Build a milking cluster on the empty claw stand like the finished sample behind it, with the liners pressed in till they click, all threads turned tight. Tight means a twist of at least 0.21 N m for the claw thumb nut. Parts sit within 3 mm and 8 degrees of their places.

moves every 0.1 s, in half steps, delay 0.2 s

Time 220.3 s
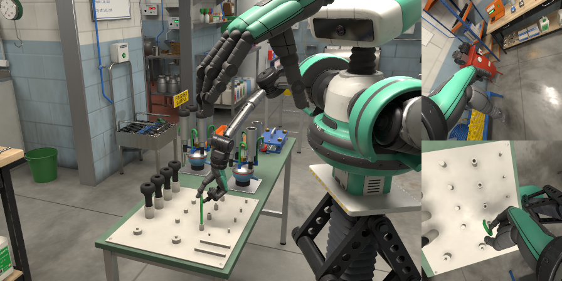C520 R491664557431569479564572527009t515530625i515563626m506544575r490540566l478539559e557571609 L514529362499600500599501512096t515512623i521394624m504394625r487393622l472396602e608527367

Rt500504500i501495500
Rt500506500i501493500
Rt500506500i501492500
Rt500506499i501492499
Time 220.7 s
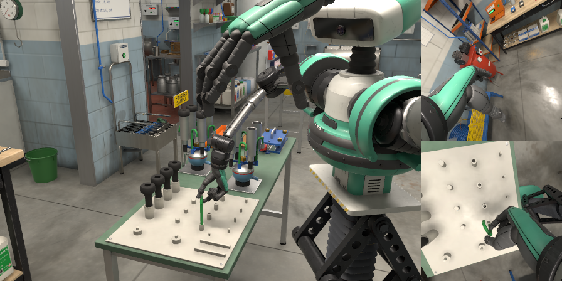C520 R491664556431569479564572527005t515532625i516561626m506544575r490540566l478539559e557571609 L514529362499600500599501512096t515512623i521394624m504394625r487393622l472396602e608527367

Rt500502499
Rt500505498i500494497m500500498r500500499l501500499
R500496500i500495498m500500497r500500498l501500498
R500482500m500500497r500500497l500500497
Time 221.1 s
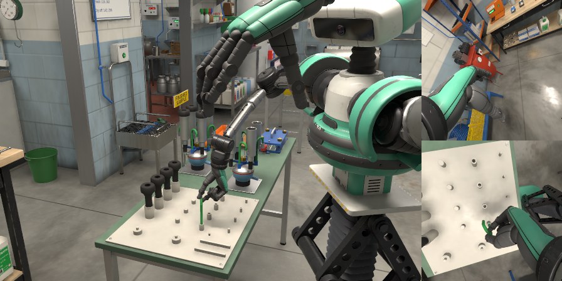C520 R491664556431569479564572527000t515535625i516555626m506544574r490540566l478539559e557571609 L514529362499600500599501512096t515512623i521394624m504394625r487393622l472396602e608527367

R500470500m500500497
R500476500m500500497r500501498l500501498
hold
hold
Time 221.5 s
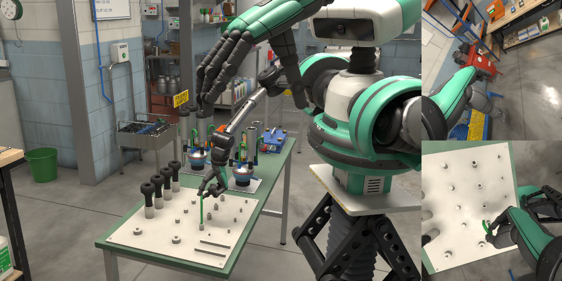C520 R491660557431569479564572527000t515535624i516556626m506544570r491540563l478539556e558570609 L514529362499600500599501512096t515512623i521394624m504394625r487393622l472396602e608527367

hold
R500474500502508501500
R500446500502520501500
R500428507500544500500
R502426516500564500500
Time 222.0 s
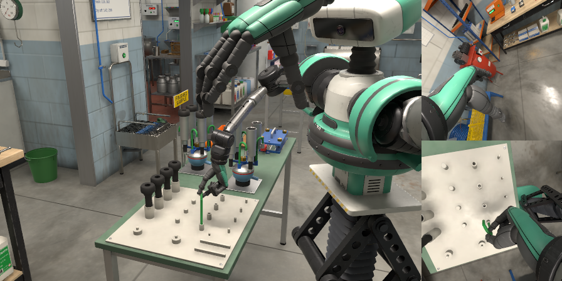C520 R491658556430569481564572526000t515535624i516556626m506544569r491541562l479540555e559569610 L514529362499600500599501512096t515512623i521394624m504394625r487393622l472396602e608527367

R502432530503574499500
R502442542503576499500
R500452555501578498500
R502460563501578498500
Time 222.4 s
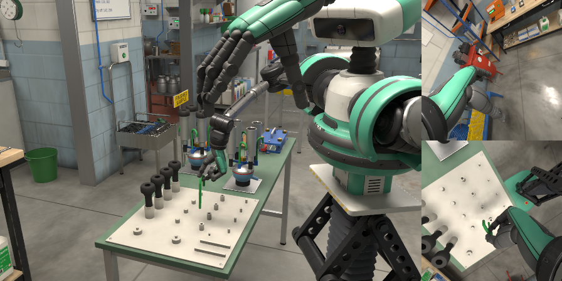C520 R491643561428569510569572499000t515535624i516556626m507544569r491541562l479540555e561566611 L514529362499600500599501512096t515512623i521394624m504394625r487393622l472396602e608527367

R504466572503576499500
R504470579503576499500
R504474581501576498500
R505476584501576498500
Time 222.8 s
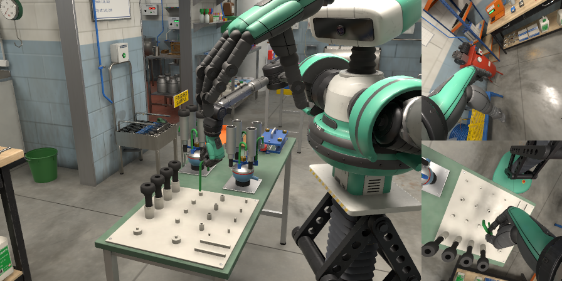C520 R493634575445569547559572462000t515535624i516556626m507544569r491541562l479540555e563564611 L514529362499600500599501512096t515512623i521394624m504394625r487393622l472396602e608527367

R503476588500576500500
R505476589500576500500
R503478590501576498500
R502480592501574498500
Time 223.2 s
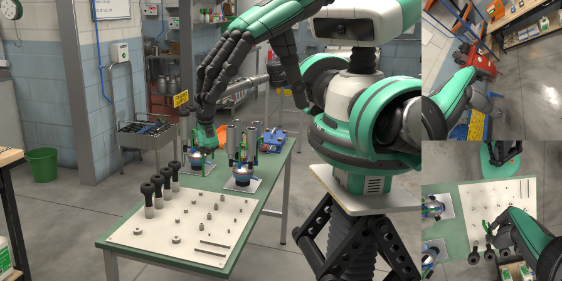C520 R495629594479570568530571436000t515535624i516556626m507544569r491541562l479540555e566562612 L514529362499600500599501512096t515512623i521394624m504394625r487393622l472396602e608527367

R500480595501574498500
R499480597502574501500
R500482595502574501500
R505484596500574500500
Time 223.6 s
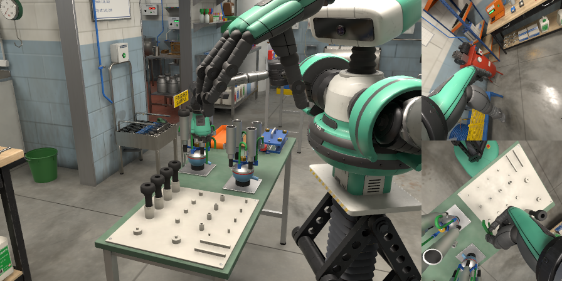C520 R497625614519571568493570429000t515535624i516556626m506544569r491541562l479540555e566562613 L514529362499600500599501512096t515512623i521394624m504394625r487393622l472396602e608527367

R510484595500574500500
R517484592501576498500i500497499m500500499r499500499
R526490586501576498500
R532496580502576501500e482496495
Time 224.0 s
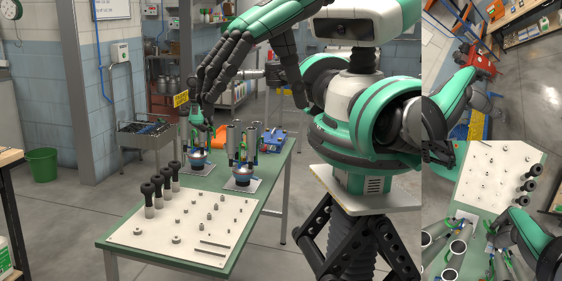C520 R499621633552571548457570442000t515538623i517552625m506544569r491541562l479540555e563562612 L514529362499600500599501512096t515512623i521394624m504394625r487393622l472396602e608527367

R533504567502576501500
R535512553502576501500
R537528538500576500500
R538534529500576500500
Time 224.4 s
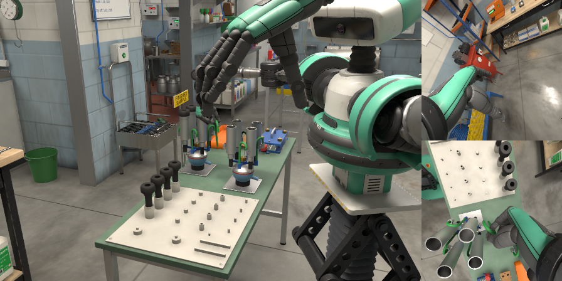C520 R506620648569571511433569474000t515538623i517552625m507544568r490541561l478540555e558562610 L514529362499600500599501512096t515512623i521394624m504394625r487393622l472396602e608527366

R535542520502574501500t500501500i500499500m500500506r500499505l500499504
R530542512502568501500i500498499m500500503r500500503l500499502
R518528505500544500500t500502500m500500501r500501500l501500500
Rm500500497r500501497l501500498
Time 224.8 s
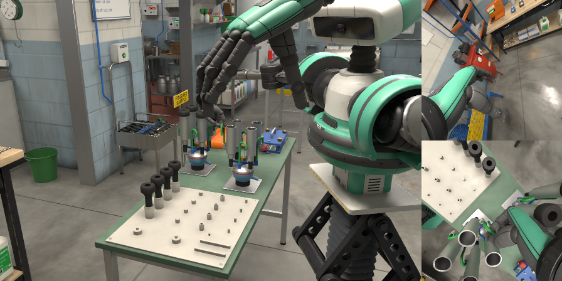C520 R513628653565571473429570513000t515538623i517552625m507543570r490540562l478540556e560564610 L514529362499600500599501512096t515512623i521394624m504394625r487393622l472396602e608527366

hold
Rl500500499
R500500500502502501500m500500499r500500499
R505502496504508500500
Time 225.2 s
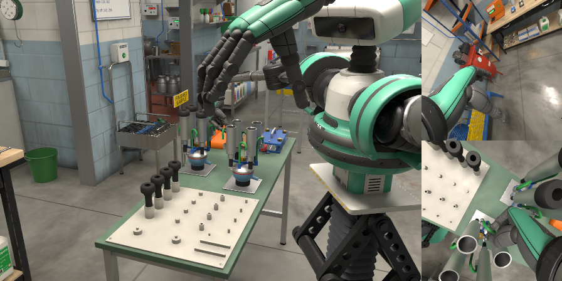C520 R515631653558571460433570526000t515539624i517552625m507544569r490541562l479540556e562564611 L514529362499600500599501512096t515512623i521394624m504394625r487393622l472396602e608527366

R510506492508516498500l500500499
R514508490511524498500
R513510487514526497500
R509508489511522498500
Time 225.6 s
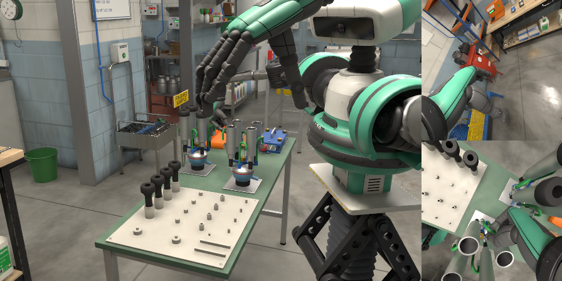C520 R516632652556572459435569532000t515539624i517552625m507544568r490541561l478540555e567563613 L514529362499600500599501512096t515512623i521394624m504394625r487393622l472396602e608527366

R505508492507516500500
hold
R501502498500502500500
hold
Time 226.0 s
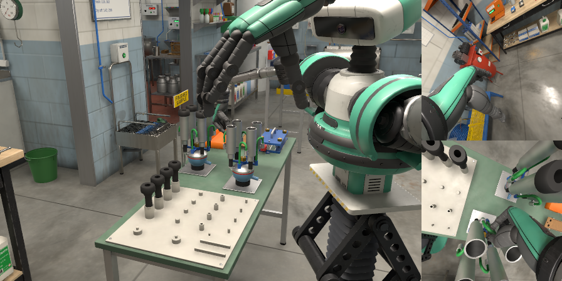C520 R517634650550574456442567547000t515539624i517552625m507544568r490541561l478540555e574559614 L514529362499600500599501512096t515512623i521394624m504394625r487393622l472396602e608527366

hold
R500500500503498499500
R500500500506498499500
R500500500506498499500
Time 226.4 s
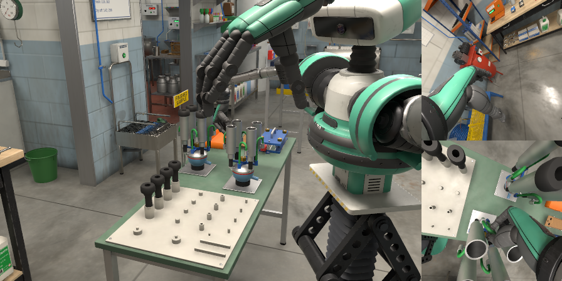C520 R518634650550574456443567548000t515539624i517552625m507544568r490541561l478540555e574559614 L514529362499600500599501512096t515512623i521394624m504394625r487393622l472396602e608527366

R502500501504496500500
hold
hold
hold
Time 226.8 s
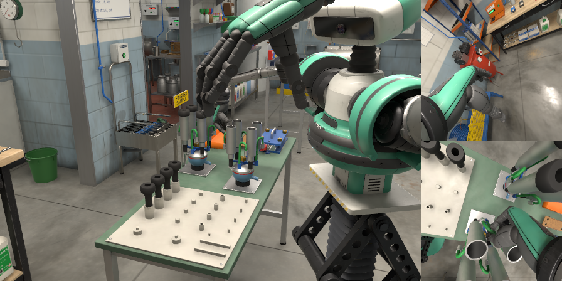C520 R518635650551576459442565549000t515539624i517552625m507544568r490541561l478540555e575558614 L514529362499600500599501512096t515512623i521394624m504394625r487393622l472396602e608527366

R499500497
hold
R499500497500502500500
hold
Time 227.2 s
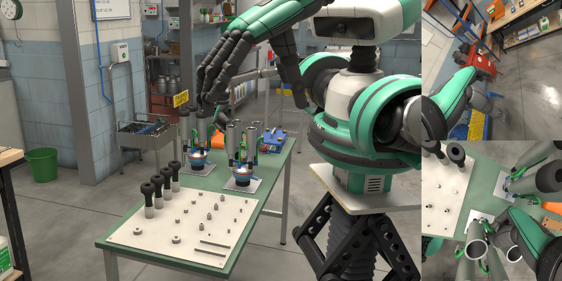C520 R518635650551576460442565549000t515539624i517552625m507544568r490541561l478540555e575558614 L514529362499600500599501512096t515512623i521394624m504394625r487393622l472396602e608527366

R500504500
R500506500
R500508500
R500506500
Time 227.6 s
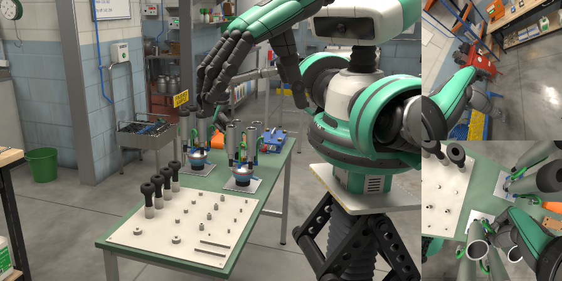C520 R518635650551576459442565549000t515539624i517552625m507544568r490541561l478540555e575558614 L514529362499600500599501512096t515512623i521394624m504394625r487393622l472396602e608527366

R500504500
hold
hold
hold
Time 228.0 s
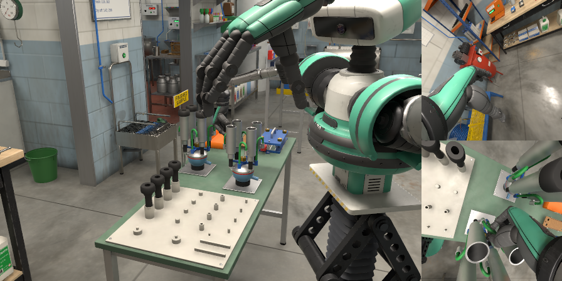C520 R518636650551576459442565549000t515539624i517552625m507544568r490541561l478540555e575559614 L514529362499600500599501512096t515512623i521394624m504394625r487393622l472396602e608527366

hold
hold
hold
hold
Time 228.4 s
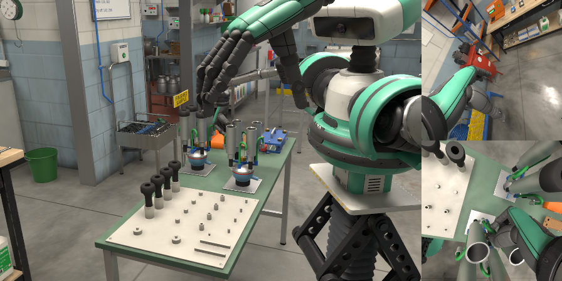C520 R518637650551576459442565549000t515539624i517552625m507544568r490541561l478540555e575559614 L514529362499600500599501512096t515512623i521394624m504394625r487393622l472396602e608527366

hold
hold
hold
hold
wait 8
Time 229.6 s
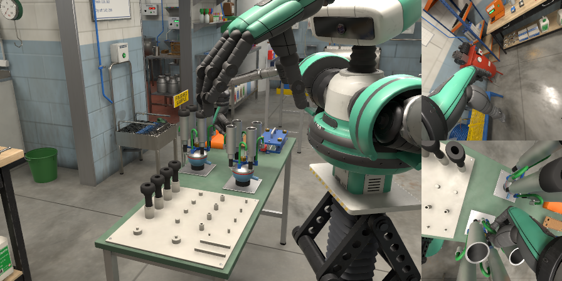C520 R518636650551576459442565549000t515539624i517552625m507544568r490541561l478540555e575559614 L514529362499600500599501512096t515512623i521394624m504394625r487393622l472396602e608527366

hold
hold
hold
hold
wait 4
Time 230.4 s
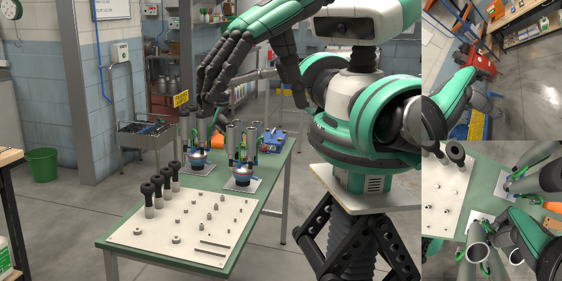C520 R518636650551576459442565549000t515539624i517552625m507544568r490541561l478540555e575559614 L514529362499600500599501512096t515512623i521394624m504394625r487393622l472396602e608527366

hold
hold
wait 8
R502506501
R502512501
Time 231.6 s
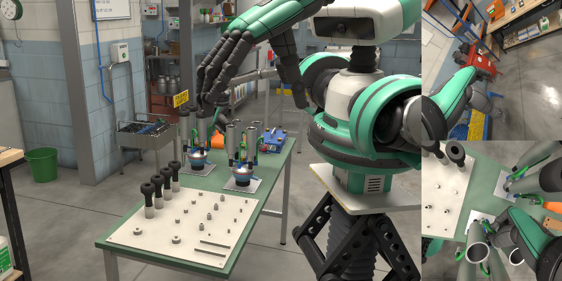C520 R518636650551576459442565549000t515539624i517552625m507544568r490541561l478540555e575559614 L514529362499600500599501512096t515512623i521394624m504394625r487393622l472396602e608527366

R500514500
R500514500
R500510500
R500506500
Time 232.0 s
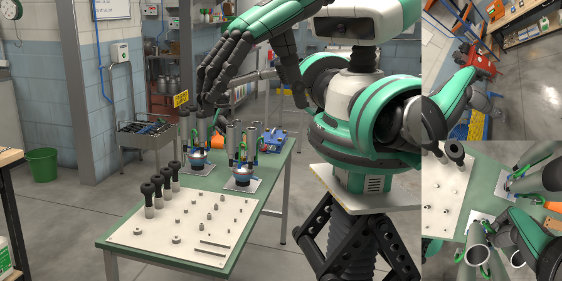C520 R518638650551576459442565549000t515539624i517552625m507544568r490541561l478540555e574559614 L514529362499600500599501512096t515512623i521394624m504394625r487393622l472396602e608527366

hold
hold
R500500500
hold
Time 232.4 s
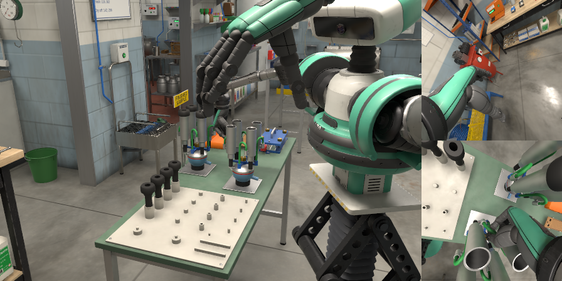C520 R518640650551576459442565549000t515539624i517552625m507544568r490541561l478540555e574560614 L514529362499600500599501512096t515512623i521394624m504394625r487393622l472396602e608527366

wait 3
Ri500498500
Rt500498500i500502501m500500502r500500501l501500501
Rt500493501i499508501m500500504r500500502l500500503
Rt500491500i499512500m500500505r500501503
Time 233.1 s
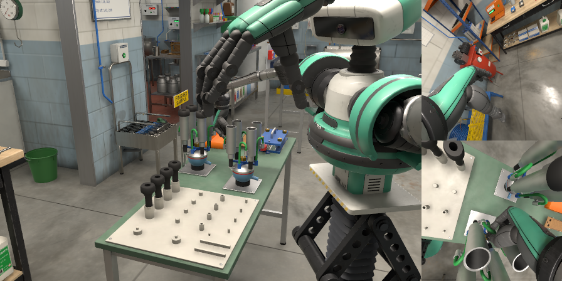C520 R518640650551576459442565549000t515539624i517552625m507544568r490541561l478540555e574560614 L514529362499600500599501512096t515512623i521394624m504394625r487393622l472396602e608527366

Rt500493500r500500503l500500502
Ri499505500l501500502
hold
Rr500499501
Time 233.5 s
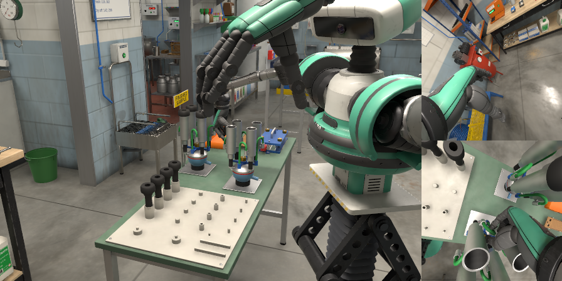C520 R518640650551576459442565549007t515531624i516562625m507543573r490541564l478540558e574560614 L514529362499600500599501512096t515512623i521394624m504394625r487393622l472396602e608527366

R500498500l500499501
R499498502
R497496501
R496496502
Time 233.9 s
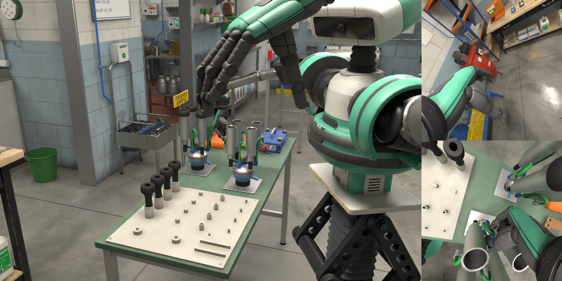C520 R518640650551576459442565549009t515530624i515563625m507543574r490540566l479539560e574560614 L514529362499600500599501512096t515512623i521394624m504394625r487393622l472396602e608527366

R496494502
R495492504
R494490506
R490484508
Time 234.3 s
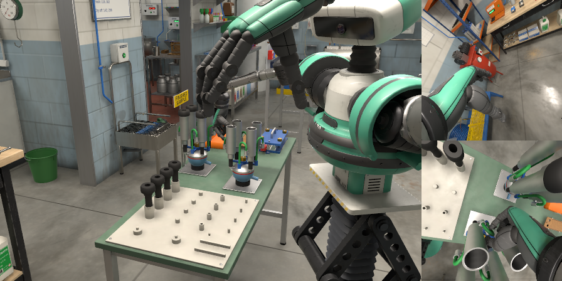C520 R517639650551576459442565549009t515530624i515563625m507543574r490540566l478539560e573560614 L514529362499600500599501512096t515512623i521394624m504394625r487393622l472396602e608527366

R486480510
R482476512
R485476512
R490484508
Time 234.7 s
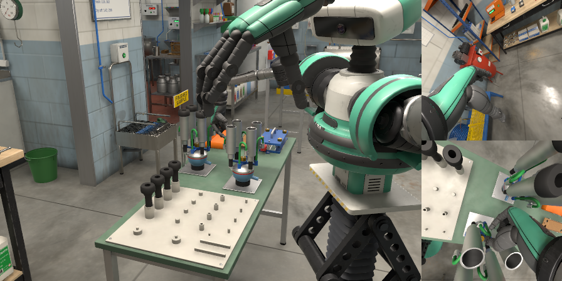C520 R515636652551576459442565549009t515530624i515563625m507543574r490540566l478539560e571561614 L514529362499600500599501512096t515512623i521394624m504394625r487393622l472396602e608527366

R496494502
hold
hold
R478500493510488511500t500496500i500505500
R452502483516476523500t500490500i500510500
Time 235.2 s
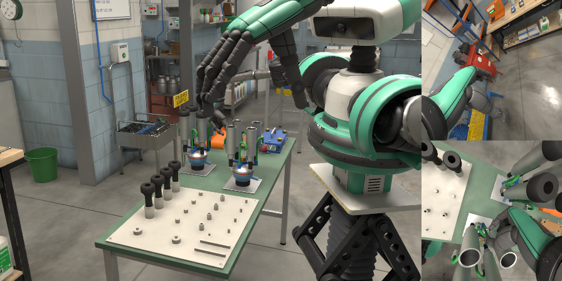C520 R513633654551576459442565549009t515530624i515563625m507543574r490540566l478539560e568562613 L514529362499600500599501512096t515512623i521394624m504394625r487393622l472396602e608527366

R430508469519470529500t500486500i500515500
R418518457520468532500t500483500i500517500
R409530449517468532500
R405540444514470533500
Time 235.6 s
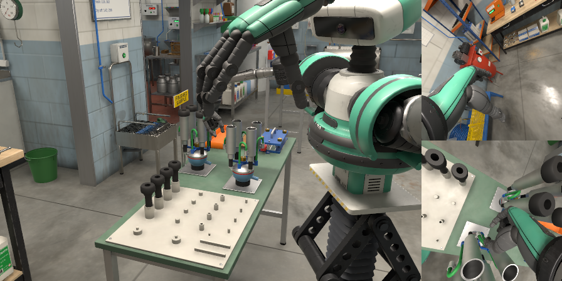C520 R504634651545585474428552546023t515521624i515574626m507544574r490540566l478539560e572560614 L514529362499600500599501512096t515512623i521394624m504394625r487393622l472396602e608527366

R402546446512472534500
R401548450510472533500
R401548455507472530500
R404546457505474529500
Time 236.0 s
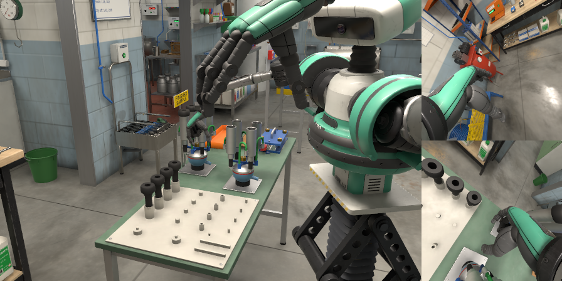C520 R484642641527596492410528532041t515509624i515585625m507544574r490540566l478539560e569562613 L514529362499600500599501512096t515512623i521394624m504394625r487393622l472396602e608527366

R416542465505476529500
R434534474503480528500
R464520486501488517500
hold
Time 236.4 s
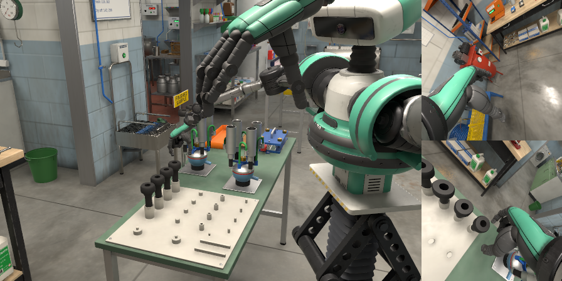C520 R463651632508600499401508515041t515508624i515585625m507544574r490540566l478539560e559570609 L514529362499600500599501512096t515512623i521394624m504394625r487393622l472396602e608527366

hold
hold
R500500500
Rt500498501i501503501m499500505
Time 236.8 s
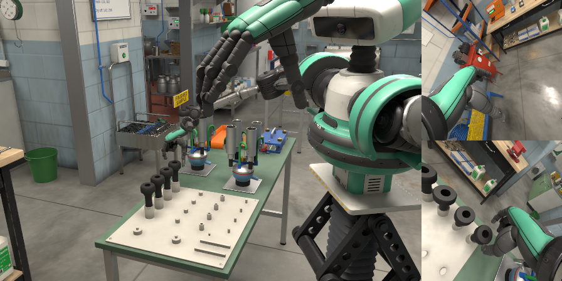C520 R458653630500600500400500509041t515508624i515585625m507544574r490540566l478539560e557572608 L514529362499600500599501512096t515512623i521394624m504394625r487393622l472396602e608527366

Rt500492501i503510501m498505523
Rt500485500i506515500m498523542
Rt500483498i506515498m501554542
Ri504508498m503552525
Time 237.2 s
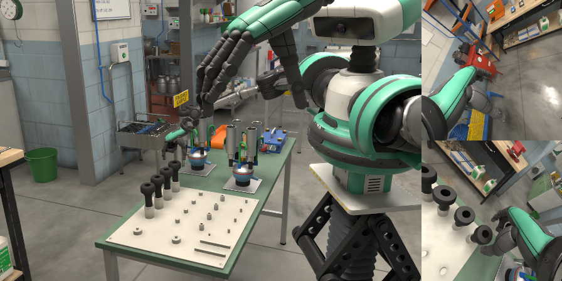C520 R458654630500600500400500510052t515503625i518594626m504545591r490540566l478539560e557573608 L514529362499600500599501512096t515512623i521394624m504394625r487393622l472396602e608527366

Rm501538507
hold
Ri501503499
hold
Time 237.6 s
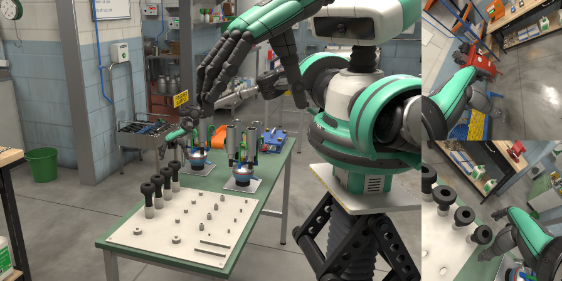C520 R458654630500600500400500510096t515488623i523603625m507603626r490540566l478539560e557573608 L514529362499600500599501512096t515512623i521394624m504394625r487393622l472396602e608527366

hold
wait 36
R498510499t500508502i500497501m500497500
R498522496t500514502i500491501m500492500
R496532495t500515501i500489500m500489500
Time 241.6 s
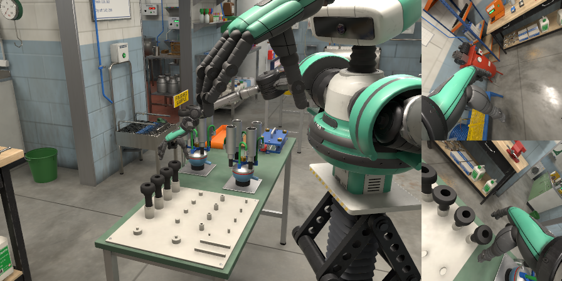C520 R458654630500600500400500510096t515488623i524604625m507606626r490540566l478539560e557573608 L514529362499600500599501512096t515512623i521394624m504394625r487393622l472396602e608527366

R498532499t500511500i500491500m500489500
R500526500t500507499i500491499m500489499
R502518501i500496500m500496500
R501510498t500502500i500497500m500495500e492498497
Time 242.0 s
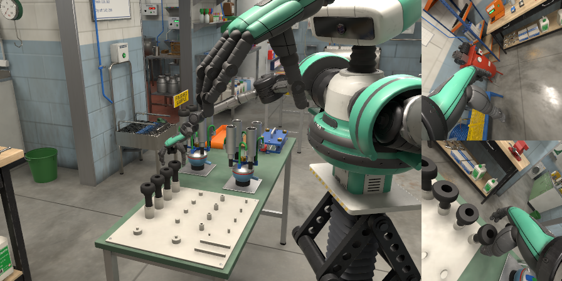C520 R458660629500600500400500510072t515505625i524591626m506593626r490540566l478539560e554576606 L514529362499600500599501512096t515512623i521394624m504394625r487393622l472396602e608527366

Rt500504500m500498500
Rt500512500i500495500m500494500r500500498l501501498
Rt500501500i500500499m500499500r500500501l501500500
Rt500496500i500499500m500499500r500500501
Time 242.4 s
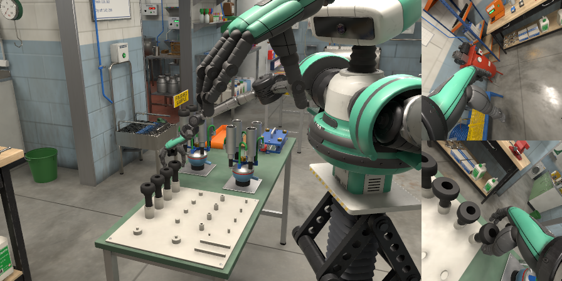C520 R458662629500600500400500510062t515510624i524587626m506587625r490540566l478539560e553576605 L514529362499600500599501512096t515512623i521394624m504394625r487393622l472396602e608527366

Rl500500501
hold
hold
Rt500503500i500498500m500497500
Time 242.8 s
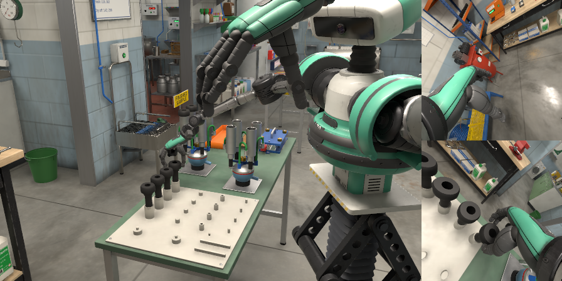C520 R458662629500600500400500510061t515509624i524585626m506585625r490540566l479539560e553576605 L514529362499600500599501512096t515512623i521394624m504394625r487393622l472396602e608527366

Rt500506500i500496500m500495500
Ri500496500m500495500
Rt500505500i500495500m500495500
Rt500504500i500495500m500495500
Rt500499500i500495500m500500499
Ri500499500m500499500
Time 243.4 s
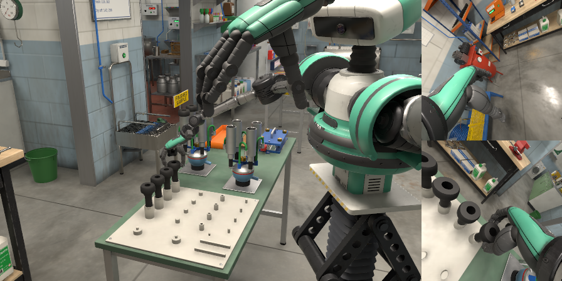C520 R458662629500600500400500510051t515514624i524580626m506580625r490540566l479539560e553576605 L514529362499600500599501512096t515512623i521394624m504394625r487393622l472396602e608527366

Rt501521497i499491499m500490498r500500499l500500498
Rt504543487i498481495m499480494r500500497l500500497
Rt506554477i498473492m499473490l501500497
R500496500r500500497l501501497
